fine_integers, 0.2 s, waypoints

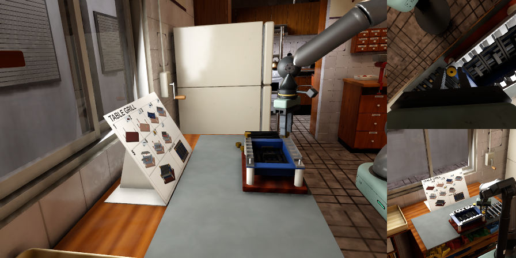R 396 -54 126, -1 0 -100, 59 80 0, 29. Base. Camera 568 865 410, 17 -94 -29, -98 -17 -5
39610,-5398,12557,-9794,-29747,-2,2933,0,0,0

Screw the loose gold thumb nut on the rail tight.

39578,-5387,12556,-9971,-29697,7,1433,-47,-1,0
